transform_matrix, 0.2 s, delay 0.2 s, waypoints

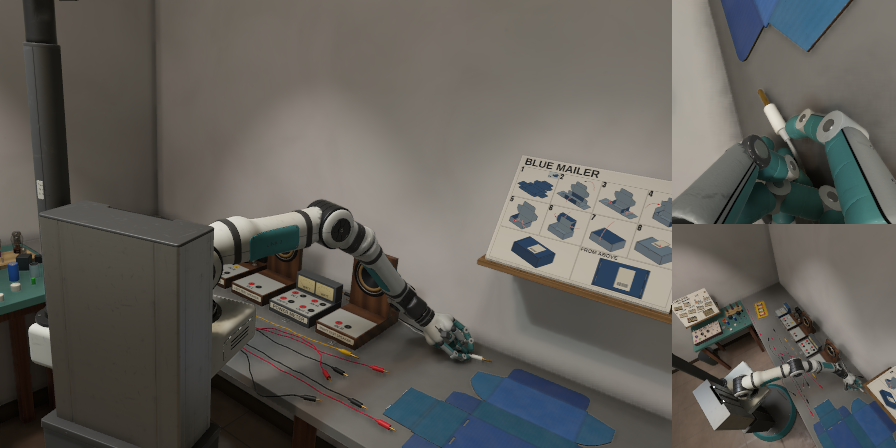R 663 -548 17, 14 -81 -57, 49 55 -67, 23, tips 0 21 114, 15 -5 147, -15 -16 87, -10 13 147, -16 -5 147. Base. Camera -721 -542 787, 91 28 -30, 32 -94 9
matrix: -0.858 0.494 0.141 0.663 0.186 0.554 -0.811 -0.548 -0.479 -0.670 -0.567 0.017; gripper: 0.023; thumb: 0.000 0.021 0.114; index: 0.015 -0.005 0.147; middle: -0.015 -0.016 0.087; ring: -0.010 0.013 0.147; little: -0.016 -0.005 0.147
base: 0.000 0.000 0.000

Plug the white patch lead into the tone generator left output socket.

matrix: -0.864 0.486 0.133 0.663 0.227 0.612 -0.758 -0.550 -0.450 -0.624 -0.639 0.019; gripper: 0.028; thumb: 0.000 0.028 0.100; index: 0.015 -0.005 0.146; middle: -0.012 -0.017 0.094; ring: -0.010 0.014 0.147
